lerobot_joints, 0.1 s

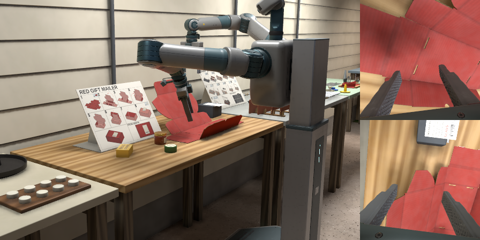R joints 119 30 -110 92 -65 86 -35, 631 -166 292, 0 0 -100, -100 -1 0, 89. L joints 103 53 -113 134 -83 55 -76, 424 157 109, -7 -37 -93, 50 -82 29, 75. Torso joints 690. Base. Camera -749 1944 534, 56 -80 -21, -82 -57 0
{"right_j1.pos": 119.3, "right_j2.pos": 30.1, "right_j3.pos": -109.6, "right_j4.pos": 91.5, "right_j5.pos": -65.4, "right_j6.pos": 85.8, "right_j7.pos": -34.5, "right_grip.pos": 70, "left_j1.pos": 103.3, "left_j2.pos": 53.4, "left_j3.pos": -113.4, "left_j4.pos": 133.8, "left_j5.pos": -83.3, "left_j6.pos": 55.1, "left_j7.pos": -76.0, "left_grip.pos": 59, "t1.pos": 690.3, "forward.pos": 0.0, "left.pos": 0.0, "turn_left.pos": 0.0}

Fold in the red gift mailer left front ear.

{"right_j1.pos": 119.3, "right_j2.pos": 30.2, "right_j3.pos": -109.6, "right_j4.pos": 91.7, "right_j5.pos": -65.4, "right_j6.pos": 85.7, "right_j7.pos": -34.4, "right_grip.pos": 70, "left_j1.pos": 104.6, "left_j2.pos": 35.9, "left_j3.pos": -112.1, "left_j4.pos": 132.0, "left_j5.pos": -87.1, "left_j6.pos": 59.7, "left_j7.pos": -70.7, "left_grip.pos": 67, "t1.pos": 690.5, "forward.pos": 0.0, "left.pos": 0.0, "turn_left.pos": 0.0}
